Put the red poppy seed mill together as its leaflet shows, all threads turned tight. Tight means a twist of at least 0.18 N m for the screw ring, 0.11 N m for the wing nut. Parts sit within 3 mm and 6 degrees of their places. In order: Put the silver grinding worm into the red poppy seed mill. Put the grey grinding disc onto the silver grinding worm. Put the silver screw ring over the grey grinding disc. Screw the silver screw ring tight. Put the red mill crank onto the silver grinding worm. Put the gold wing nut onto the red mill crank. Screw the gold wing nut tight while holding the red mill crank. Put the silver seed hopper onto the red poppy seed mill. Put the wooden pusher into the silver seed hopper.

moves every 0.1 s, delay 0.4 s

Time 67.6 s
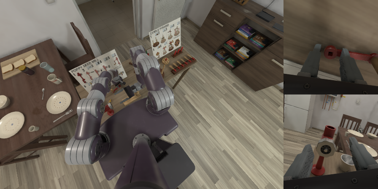C570 R452680303417501444450453573070e496614350 L443728356499600500432500427039e444625304

hold
hold
hold
hold
L500489498
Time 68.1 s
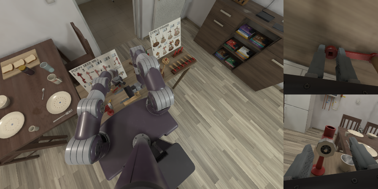C570 R452680303417501444450453573070e496614350 L443728356499600500432499427025e444625304

L498476498501501500500
L488461497504506504500
L478452491506511509500
L470451482510516511500
L466457474513518509500
L468464467515512502500
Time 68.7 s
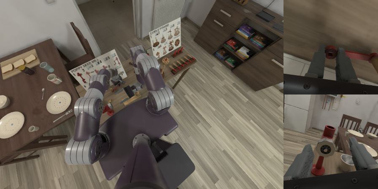C570 R452680303417501444450454573070e496614350 L443724356500600501432500427025e444618304

L472469462516504494500
L474474458517498488500
L476478456517496484500
L480482456515498482500
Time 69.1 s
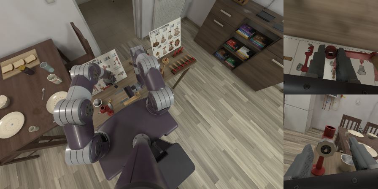C570 R452680303417501444450453573070e495614350 L429703348489597522416502446025e440592299

L485486458513500479500
L488488462513500477500
L490490464512499477500
L492492467512498477500
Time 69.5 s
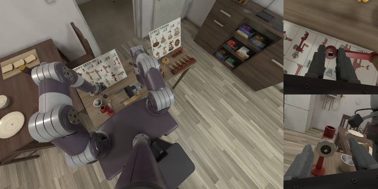C570 R452680303417501444450453573070e496614350 L418693331505589545420531448025e424576288

L493494468512498476500
L493494469512499476500
L493495469512499477500
L493496468513501478500
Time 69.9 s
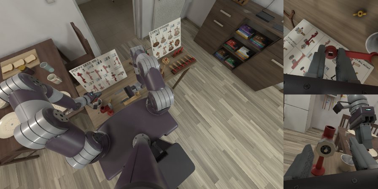C570 R453680303417501444450453573070e496614350 L412688315531573561436563456025e401576276

L493498466514503479500
L494500464513506481500
L496503462513510483500
L498507458511514485500
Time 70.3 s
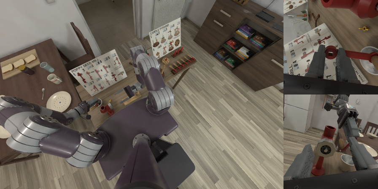C570 R453680303417501444450453573070e496614351 L409686302551547572463588469025e382589261

L501511457509516487500
L506513464506515490500
L510512475504513492500
L513507490502508496500
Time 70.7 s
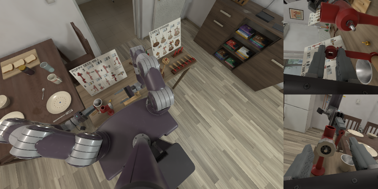C569 R453680303417501444450453573070e496614351 L406687286568516571487599490025e372607245

L513502502
L509500505
L504499502
hold
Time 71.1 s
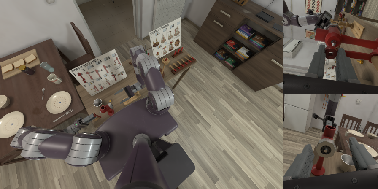C569 R453680303417501444450453573070e496614351 L408692274581501558500600499025e371624238

hold
hold
hold
hold
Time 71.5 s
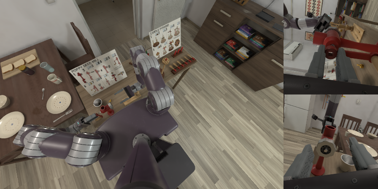C570 R453680303417501444450453573070e496614351 L411692274583500556500600499025e371625239

hold
L502499500
L503500501
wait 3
L498500499505500504500
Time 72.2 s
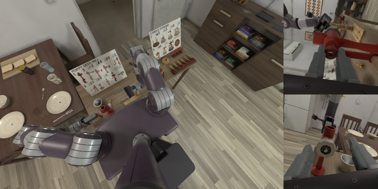C569 R453680303417501444450453573070e496614351 L411692274583500556500600499025e371625240

L496501500509500509500
L496501500510500510500
L498500500508500508500
L499500500505500504500
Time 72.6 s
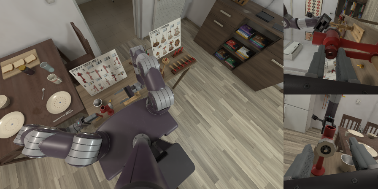C570 R453680303417501444450453573070e496614351 L411693275583500556500600500025e371625240

hold
hold
hold
L502499500
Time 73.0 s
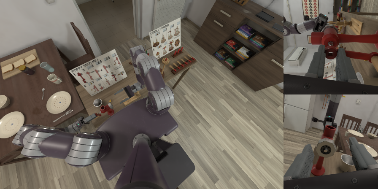C570 R453680303417501444450453573070e496614351 L409693275583503556487598513025e371624240

L504499501
L505499502500500501500
L506499503
L506499503
L505499503
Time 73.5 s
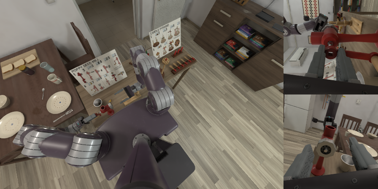C569 R453680303417501444450453573070e496614351 L410694275583503556487598514025e371624240

L505499503
L506499503
L506499502
L506499502
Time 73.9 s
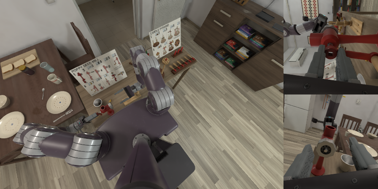C570 R453680303417501444450453573070e496614351 L412694276583504556486598514025e371624241

L506499503
L506499503
L505499503
L505499503
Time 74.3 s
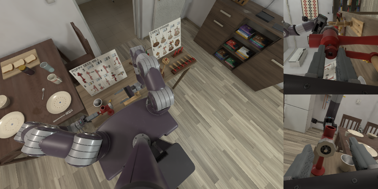C570 R453680303417501444450453573070e496614351 L414694278583504556486598514025e372624243

L506499503
L506499503
L506499503
L501499500
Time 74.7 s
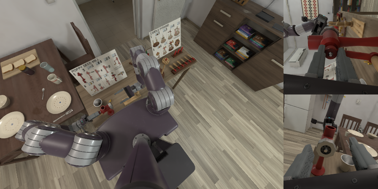C569 R453680303417501444450453573070e496614351 L416694279583503556486598514025e372624245

hold
hold
hold
hold
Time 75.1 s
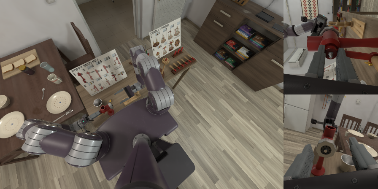C569 R453680303417501444450453573070e496614351 L417694280583504556486598514025e373623246

hold
L501499499500500500514
hold
hold
hold
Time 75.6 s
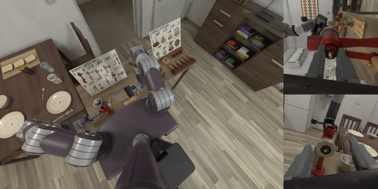C569 R453680303417501444450453573070e496614351 L417694280583504556486598514025e373624246

L500499499
L493499494
L485500490500499500500
L480500496495494500500
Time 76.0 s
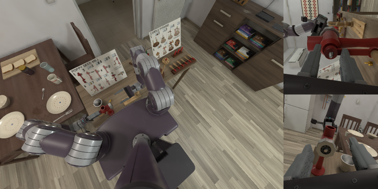C570 R453680303417501444450453573070e496614351 L417694280583504556486598514039e373624246

L479500507489489499494
L485500518483485498500
L492501525479482497500
L497503526477481496500
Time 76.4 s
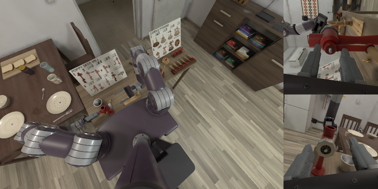C570 R453680303417501444450453573070e496614351 L413694278582504557486598514039e372624243

L498505524476481495500
L499506522475482496500
L501507520474484496500
L501508519474485497500
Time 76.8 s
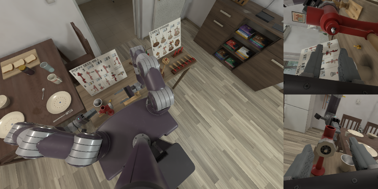C569 R453680303417501444450453573070e496614351 L406694286567519572490598483033e371617242

L502508517474486499500
L503508516474487500500
L503509514475487501500
L503510513476487502500
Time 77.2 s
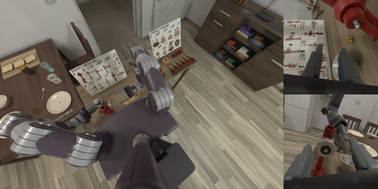C569 R453680303417501444450453573070e496614351 L405698296549543576506585448033e374606250

L503509513476486503500
L504509513477484504500
L505509512478483505500
L505510511479481505500
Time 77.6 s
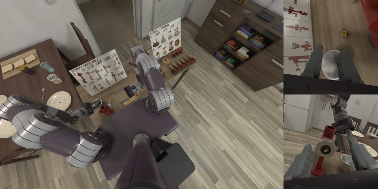C570 R453680303417501444450453573070e496614351 L406702302535569563519560423033e382594264

L505510511480478505500
L506510510481476505500
L507511509482478505500
L509512507481490507500
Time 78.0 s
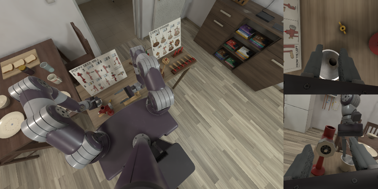C570 R452680303417501444450453573070e496614350 L408706308518589542538534414033e396586280

L510511506480502509500
L511510505483501507500
L513510504487492503500
L513511502493479499500
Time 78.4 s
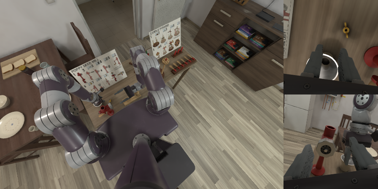C570 R452680303417501444450453573070e496614350 L411711312501598519563514423033e412586291

L513510501500470496500
L512509499504476497500
L511508497505488499500
L507505497504496500500
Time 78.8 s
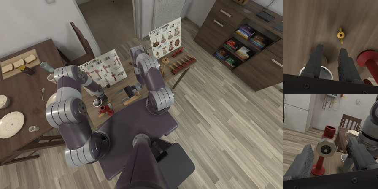C570 R452680303417501444450453573070e495614350 L416715314494600497565501424033e424591298

L503502498
L501500499
hold
hold
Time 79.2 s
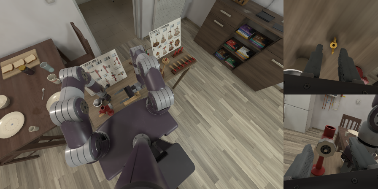C570 R453680303417501444450453573070e496614350 L422720314499600498586500449033e426595299

hold
hold
hold
L499499498
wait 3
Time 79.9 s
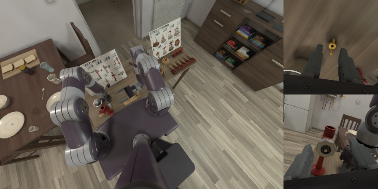C570 R452680303417501444450453573070e496614350 L422721314499600499586500449033e426596299

L502509498501499500500
L503519498
L502520499501499499500
L501516499
L501509499
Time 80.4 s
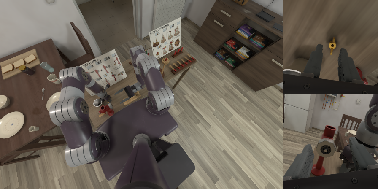C570 R452680303417501444450453573070e496614350 L422721314500600499586500449033e426595299

hold
L500499499
L500499499500500500468
hold
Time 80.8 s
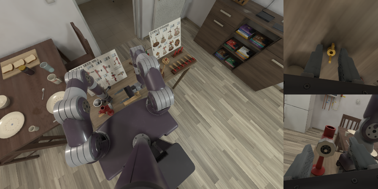C570 R452680303417501444450454573070e496614350 L423729314500600500587500451033e426603300

L500499499
hold
hold
hold
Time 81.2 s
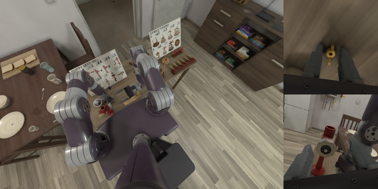C570 R452680303417501444450453573070e496614350 L423729314500600500587500451033e426604300

L500488499
L499476499
L493471500498502501500
L487473501495506502500
L483478500496515504500
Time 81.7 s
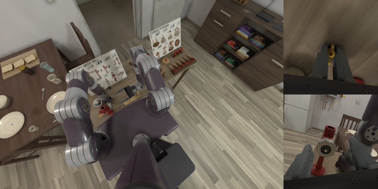C570 R452680303417501444450453573070e496614350 L423729314501600500587500451015e426604300

L481484497499522506500
L483487494507512503500
L485486493515499497500
L486486491520493492500
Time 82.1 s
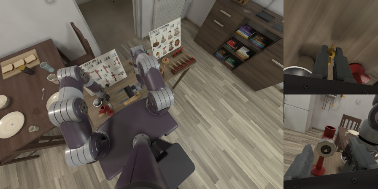C570 R452680303417501444450453573070e496614350 L420719314499600498585500447015e425594299

L486486489521494490500
L488487488521501489500
L491487487521508489500
L494488486521509489500
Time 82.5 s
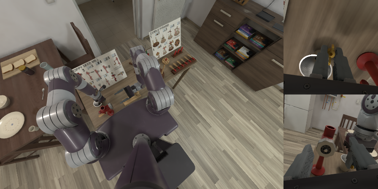C570 R452680303417501444450453573070e496614350 L411711312497599512576510436015e420587293

L495488485521507488500
L496489485522506487500
L496489485522505487500
L496489485522504488500
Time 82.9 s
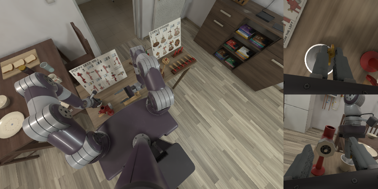C570 R453680303417501444450454573070e496614350 L407707308511592537576516437015e403584283

L497489484522504489500
L498490483523505490500
L498490481523506491500
L498491480523509493500
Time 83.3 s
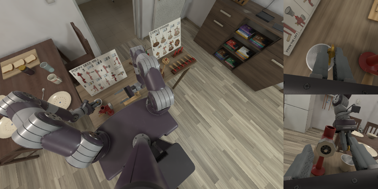C570 R453680303417501444450453573070e496614351 L404702302530573562574523437015e385591267

L500491478523512494500
L502493476521515496500
L503494474520517497500
L504496471518520497500
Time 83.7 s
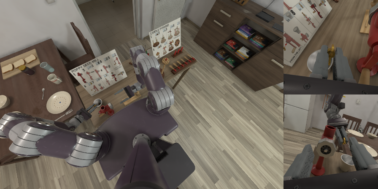C570 R453680303417501444450453573070e496614351 L402697294546540579573534441015e374604250

L507498470515521498500
L511499475511519498500
L515500483508515498500
L516501495505509499500
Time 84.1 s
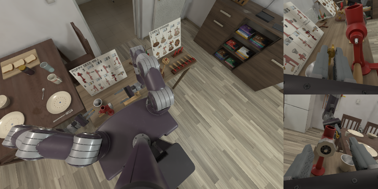C569 R453680303417501444450453573070e496614351 L403694285563515576563547438015e370617239

L514500504
L509500505
hold
hold
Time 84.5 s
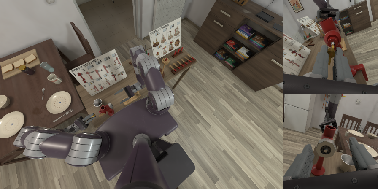C569 R453680303417501444450453573070e496614351 L407693274582500557547557433015e371626238

L501499499
hold
hold
hold
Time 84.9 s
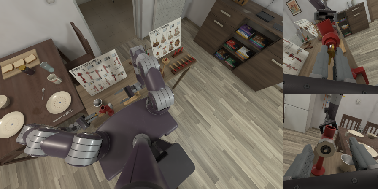C570 R453680303417501444450453573070e496614351 L410694276583500556546558432015e371627241

hold
L502499500
L502499501
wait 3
L502499500
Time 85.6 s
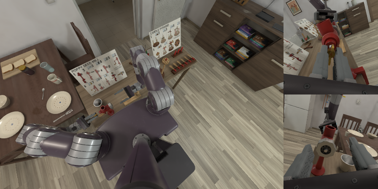C569 R453680303417501444450453573070e496614351 L410694276583500556546557432015e371626241

L504499501
L506499501499499501500
L507499502
L506499503
L505499503
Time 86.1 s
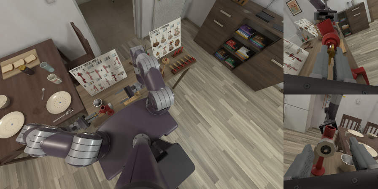C569 R453680303417501444450453573070e496614351 L411694276583500556546557432015e371626241

L505499503
L506500503
L506500502
L506499502
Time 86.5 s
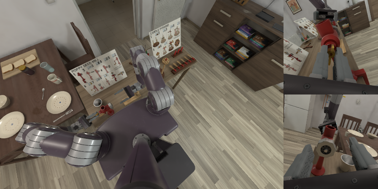C569 R453680303417501444450453573070e496614351 L413694277582501557546557432015e371625242

L501499499
hold
hold
hold
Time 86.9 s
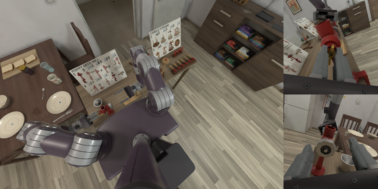C569 R453680303417501444450453573070e496614351 L415694279582501557546557432015e372625244

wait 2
L501499500506500504500
L502500500523500515500
L502500500538500526500
L501500500544500531500
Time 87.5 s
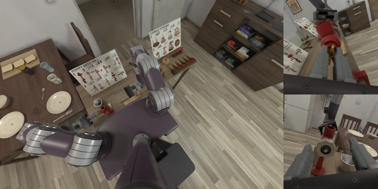C570 R453680303417501444450453573070e496614351 L414694278582501557546557432015e372625243

L501500500545500532500
L501500500545499531500
L502500500545499531500
L502500500545499532500
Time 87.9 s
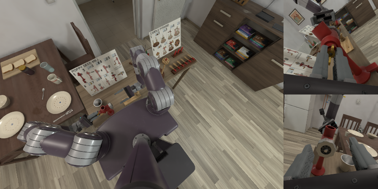C569 R453680303417501444450453573070e496614351 L415694279582500557531583454015e372626244

L501500500545500532500
L501501500545500532500
L502501500545499532500
L502501500545499532500
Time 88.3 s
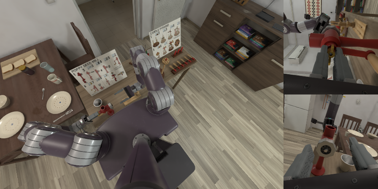C569 R453680303417501444450453573070e496614351 L414694279582500557487597519015e373626243

L501501500544499532500
L501501500544499532500
L502501500545499532500
L501501500545500532500
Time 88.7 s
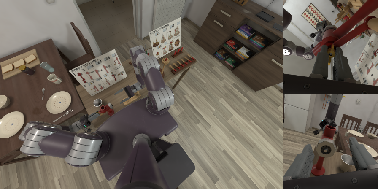C569 R452680303417501444450453573070e496614351 L414693279582500557450548572015e374626243

L501501500544500532500
L501501500545499532500
L502500500545499531500
L502500500545499531500
